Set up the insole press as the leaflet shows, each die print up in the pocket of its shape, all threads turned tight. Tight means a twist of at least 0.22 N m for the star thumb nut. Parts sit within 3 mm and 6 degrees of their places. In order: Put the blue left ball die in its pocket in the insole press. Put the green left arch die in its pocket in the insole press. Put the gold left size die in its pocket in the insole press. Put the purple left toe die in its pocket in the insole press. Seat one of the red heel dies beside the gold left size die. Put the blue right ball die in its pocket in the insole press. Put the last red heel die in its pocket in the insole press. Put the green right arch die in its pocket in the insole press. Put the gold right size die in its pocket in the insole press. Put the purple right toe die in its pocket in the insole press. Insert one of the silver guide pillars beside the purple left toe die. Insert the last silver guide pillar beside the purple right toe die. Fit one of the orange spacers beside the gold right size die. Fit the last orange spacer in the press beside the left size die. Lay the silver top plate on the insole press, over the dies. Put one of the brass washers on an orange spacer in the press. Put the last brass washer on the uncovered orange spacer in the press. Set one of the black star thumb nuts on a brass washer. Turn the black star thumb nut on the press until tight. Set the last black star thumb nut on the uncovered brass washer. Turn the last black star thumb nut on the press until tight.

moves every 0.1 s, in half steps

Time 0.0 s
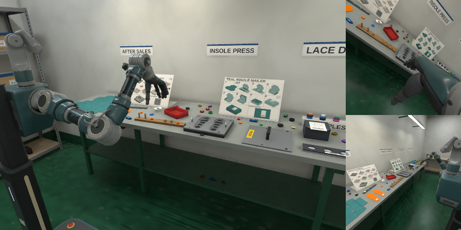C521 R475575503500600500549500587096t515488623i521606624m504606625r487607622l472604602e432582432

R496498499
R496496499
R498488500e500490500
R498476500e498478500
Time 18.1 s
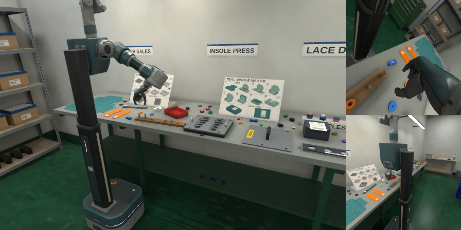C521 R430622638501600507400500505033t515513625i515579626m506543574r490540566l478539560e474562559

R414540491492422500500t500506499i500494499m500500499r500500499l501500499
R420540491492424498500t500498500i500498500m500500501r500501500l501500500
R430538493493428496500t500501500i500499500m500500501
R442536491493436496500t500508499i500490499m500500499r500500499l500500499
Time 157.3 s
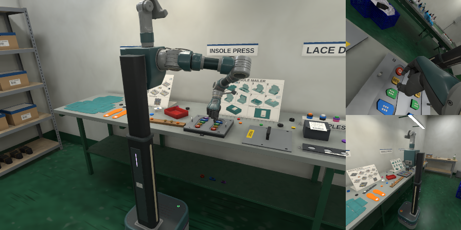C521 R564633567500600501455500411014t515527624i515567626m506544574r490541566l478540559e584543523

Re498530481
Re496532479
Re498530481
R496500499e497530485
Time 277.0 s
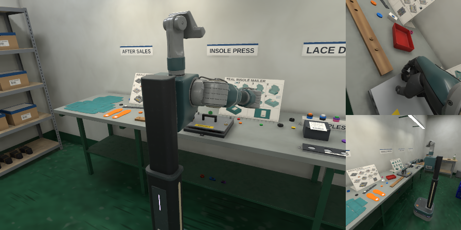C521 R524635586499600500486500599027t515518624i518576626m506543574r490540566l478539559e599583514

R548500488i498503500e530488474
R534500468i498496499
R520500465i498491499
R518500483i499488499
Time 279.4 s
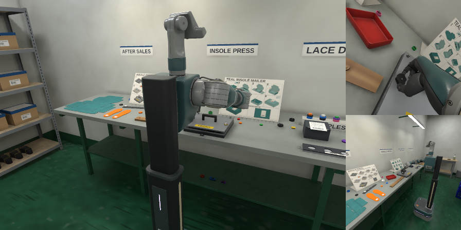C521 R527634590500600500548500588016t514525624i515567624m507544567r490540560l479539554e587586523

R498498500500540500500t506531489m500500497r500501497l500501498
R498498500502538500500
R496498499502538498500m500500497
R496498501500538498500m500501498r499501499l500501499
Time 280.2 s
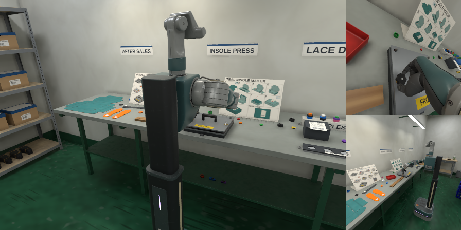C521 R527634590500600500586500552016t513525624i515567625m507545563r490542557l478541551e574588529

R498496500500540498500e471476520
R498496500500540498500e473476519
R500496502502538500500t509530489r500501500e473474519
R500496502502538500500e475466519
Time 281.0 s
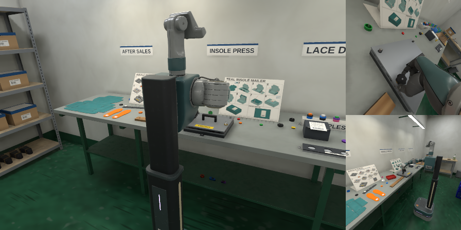C521 R527634590500600500600500495016t511525624i515567625m507545563r490543556l478542551e563577537

R500494500502528500500t512531489e479476512
R500494500500520500500
R500494500500516500500
R500496500500514500500e489492504
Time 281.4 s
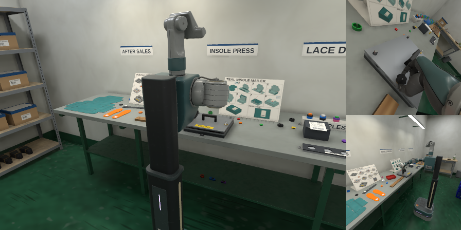C521 R527634590501600500598499481016t510525624i515567625m507545563r490543556l478542551e560574538

R500496500500514500500t514530489i504474490
R500494502500514500500e489488504
R498500498500500500500e500498500
Re502504498
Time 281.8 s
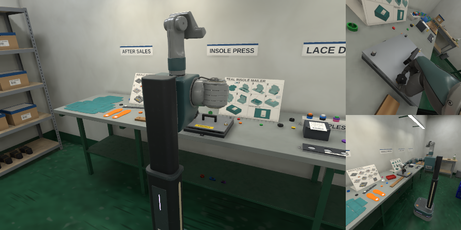C521 R527634590501600500597499477016t511525624i515567625m507545563r490543556l478542551e559573539

hold
R500498500
Rt514530489i504474491
Rt513527491i504477492
Rt506513497i501489497
Rt499500500i500500499
Rt500499500i500501500
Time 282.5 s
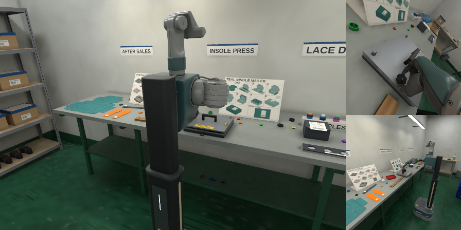C521 R527634590501600500598499479017t510524624i515568625m507545563r490543556l478542551e560573539

Rt501499500i500501500
Rt502498500i500502500
Rt502497500i500503500
Rt503492500i500508500m500499505r500498503l500498504
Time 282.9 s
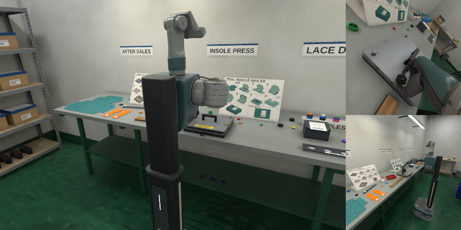C521 R527634590501600500598499478023t512521624i515572625m507544563r490543556l478542551e559573539

Rt503495500i500506500m500500506r500497504l500499503
Ri500502500m500500506r500498506l501498506
Rm500500506l501500503
R498490498t501501500l500500503e500488502
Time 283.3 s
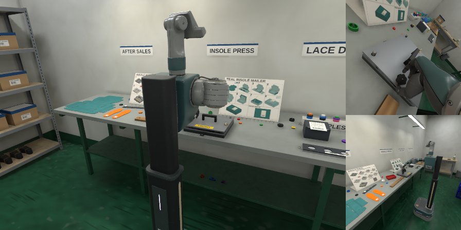C521 R527634590501600500598499478028t514516624i515576625m507544572r490540563l479540557e559573539

R498474498t501500501i500501501m499500503r500500502l500500502e503472503
R506460499r500500502e510464502
R517454498500498500500m500500501r500500502e518458502
R548446498500494500500r500500502l501500501e544454493
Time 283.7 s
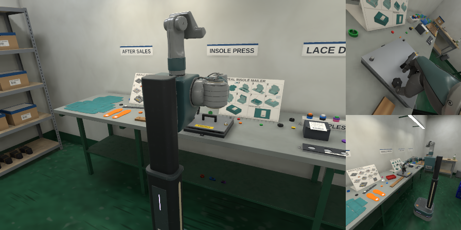C521 R529626590501600500598499479029t515516625i515577626m506544574r490540565l478540558e562566539

R580438497500490500500e571452483
R610442495500484502500
R623456490500482502500e598422456
R631472484500480500500e596416445
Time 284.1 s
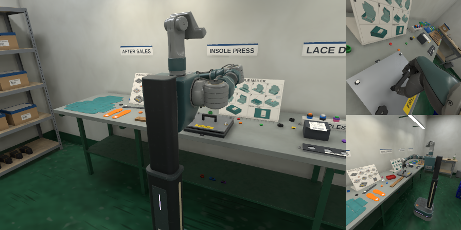C521 R553615589500600501600500491029t515516625i515577626m506544574r490540566l479540559e580554532

R631482480500476500500e596444437
R632496476498474500500e598478427
R632500476500472500500e593488420
R631508473500468500500e586494415
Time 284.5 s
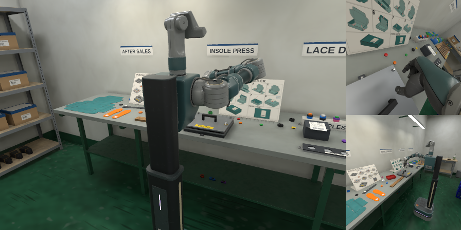C521 R581615584500600500599500511029t515516625i515577626m506544574r490540566l479540559e600546517

R628510475500464500500e584512406
R628510475500462500500e574514404
R628512475500460500500
R628510479500456500500
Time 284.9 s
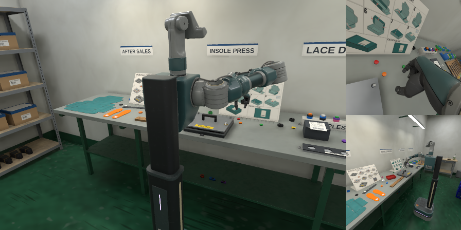C521 R609617579499600500592501538029t515516625i515577626m506544574r490540566l479540559e616547496

R629512479500454500500
R631512482500452498500e535518416
R631514484502452498500e525512426
R628520485502452500500
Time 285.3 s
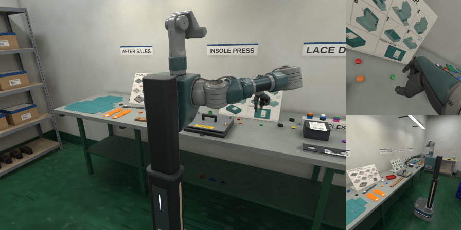C521 R637621575499600500574501568029t515516625i515577626m506544574r490540566l479540559e623550478

R628524485500454500500
R619528487502460498500
R605532488502468498500
R582538489500476498500
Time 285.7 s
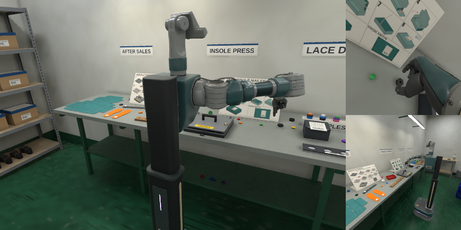C521 R662628572499600500553501585029t515516625i515577626m506544574r490540566l479540559e624557474

R563540493500484498500
R540540496500490500500
R521536496500494500500e492526525
R506524499
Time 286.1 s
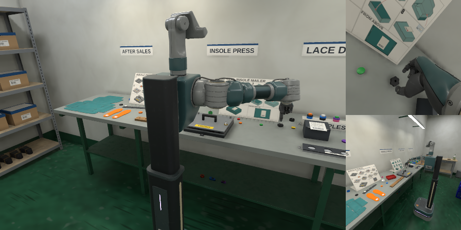C521 R670636572499600499547501588029t515516625i515577626m506544574r490540566l479540559e623564478

R500508498
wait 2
R496498499
hold
R494502501
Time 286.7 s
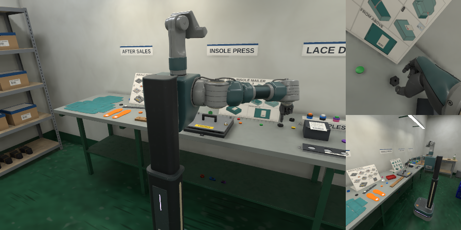C521 R670637571499600500547501588029t515516625i515577626m506544574r490540566l479540559e623564479

R492514500500498498500
R492528498
R494532499
R496530499
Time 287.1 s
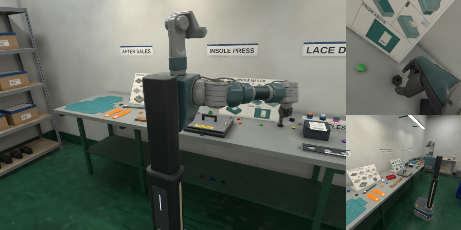C521 R670642572500600500546500589029t515516625i515577626m506544574r490540566l479540559e623567480

R496528499
R497522497t500505500i500495500
R495510497t500511500i500489500
Rt500513500i500487500
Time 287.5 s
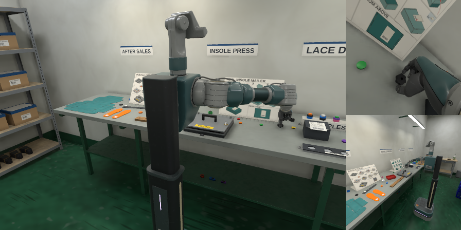C521 R670647572500600500546501589022t515521625i515572626m506544574r490540566l479540559e622570481

Rt501505499i501494499
Rt501509497i502490497m500500498r500500498l500500499
R496498499t501516495i502484495m500500497r500500497l500500497
R496492499t501518495i502483495m500500497r500500497
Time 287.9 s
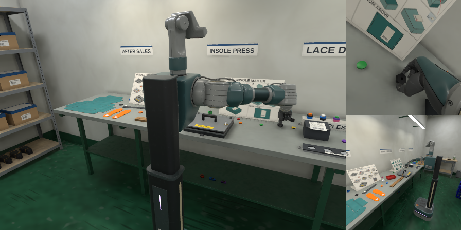C521 R670647572500600500546500589016t515525624i515568625m507544572r490540564l479540558e622570481

R494474499502498500500t501518495i502483495m500500497r500500497l501500498
R486448499502496500500m500500497r500500497l501501498
R468422497500490500500m500500497r500500497l500501498e510458472
R443410498498482500500m500500497r500500497l500500498e512450466
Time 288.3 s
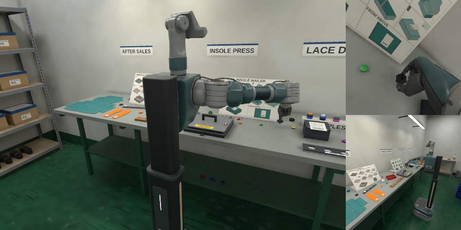C521 R667637572500600500543500590016t515525624i515568625m507544568r490540561l479540555e624565477

R414420500500470500500m500500497r500501497l500500498e511458459
R390442498500462500500
R376464497500458502500m500500497r500501498l500501498
R370476496498456502500
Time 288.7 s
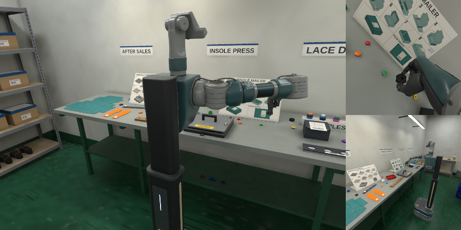C521 R647624572500600501519499598016t515525624i515568625m507544565r490541558l479541552e625558468

R368486494500456502500
R369492492500454500500m500501499r499501499l500501499e501498488
R367500489500450502500e500500498
R368502487500446502500
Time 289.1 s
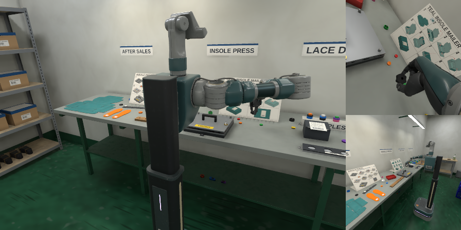C521 R620622570500600500486500599016t515525624i515568625m507545563r490542556l478542551e626557465

R370508484500442502500
R375510481500442500500
R388512478498448500500
R402510479500454502500e497506522
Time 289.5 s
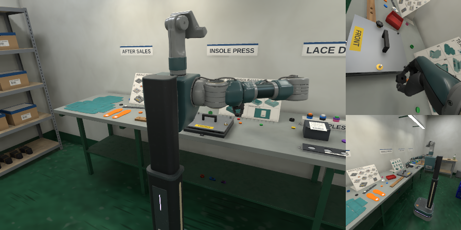C521 R595624567501600500448500585016t515525624i515568625m507545563r490542556l478542551e625560468

R419512478500460502500e498504518
R435512480500468500500e497510514
R450514483500476500500
R464512488500484502500
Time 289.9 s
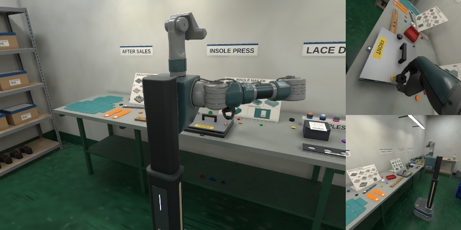C521 R581627563500600500429500570016t515525624i515568625m507545563r490542556l478542551e625561471

R481508494
Rt500517496i503482495r500501499
hold
hold
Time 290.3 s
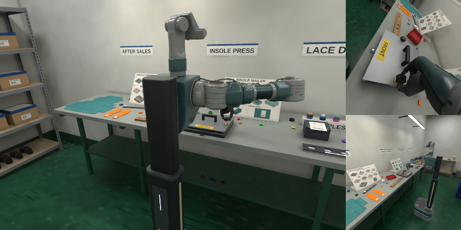C521 R579628562499600500427499568017t515525624i515568625m507545563r490543556l478542551e625562472

hold
R498502500
R498506502
R496506501
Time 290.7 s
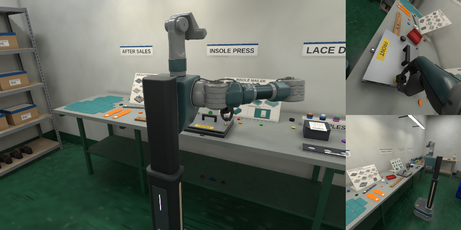C521 R579628562499600500427499568017t514525624i515568625m507545563r490543556l478542551e625562472

R495504503
R497504503
R498506502
R498508500
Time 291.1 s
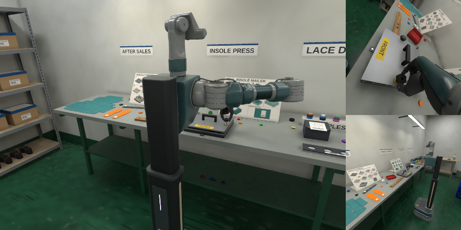C521 R579629563499600500427499568017t514525624i515568625m507545563r490543556l478542551e625563473

R498510498
R498510498
R496510499
R496510499
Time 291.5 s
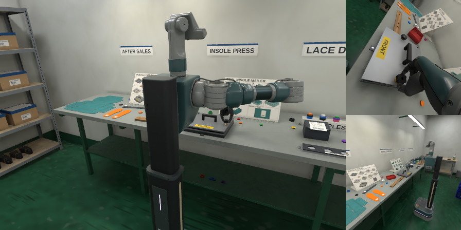C521 R579632563499600500427499568016t514525624i515568625m507545563r490543556l478542551e625564473

R496510499
hold
hold
R498500500500526498500
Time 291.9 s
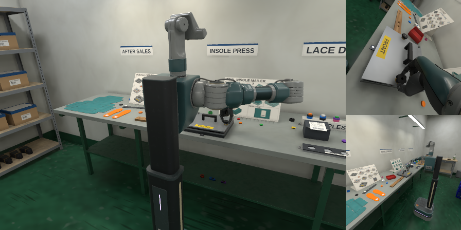C521 R579633563499600500427499568016t514525624i515568625m507545563r490543556l478542551e624564473

R498498500498552498500e504466491
R498498500500562500500
R496498501500564500500
R496498499500566500500t503518495
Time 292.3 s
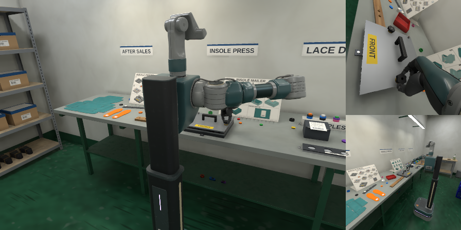C521 R579633563500600500459500591016t514525624i515568625m507545563r490543556l478542551e625559471

R496498501500560500500t502513497i501488497
R498498502502538500500t501504499i500496499
Rt500499500i500501500e501550484
R498498500t500499500
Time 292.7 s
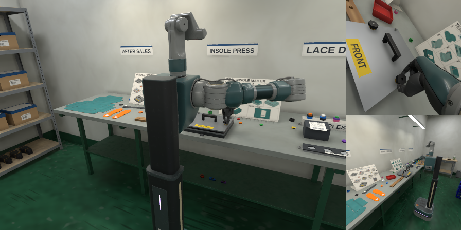C521 R578633563500600501487499599019t513523625i515568625m507545563r490543556l478542551e625564470

Rt501499500i501502500
Ri500502500
Rt500495500i500506500m500499502r500499502l500499501
Rt501495500i500506500m500499506r500499504l501498503
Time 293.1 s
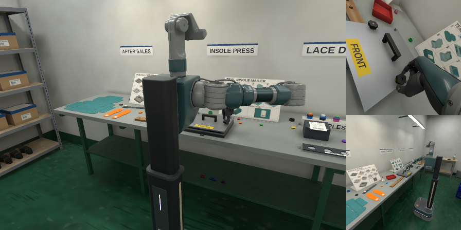C521 R579633563500600500487499599023t514521625i515572626m507545563r490542556l478542551e625566470

Rm500498507r500498507l501498506
Rm500499507l500499504
R501500496m499500505r500500502
R517502479r500500502l500500502
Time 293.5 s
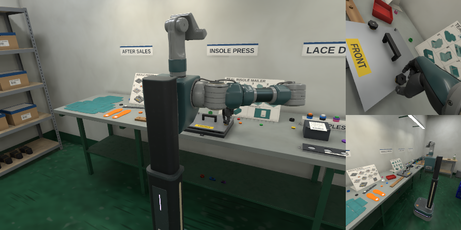C521 R579633563500600500487500599027t515517625i515576625m507543571r490540562l478540556e625566469

R530504464m500501502r500500502
R526504455
R510504455r500500502l501500501
R489502459i501492500
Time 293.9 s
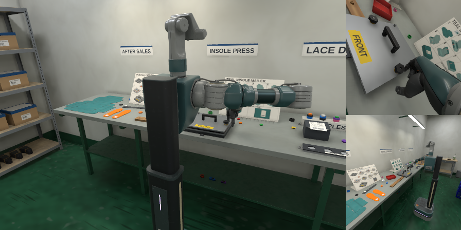C521 R585633556500600501487499599032t515517625i513583625m506544574r490540565l478540558e626566459

R469502465498500500500i502490500l500500501
R455500480r500500501l500499501
R446502496i503493500
R457502519t500501500i502500500
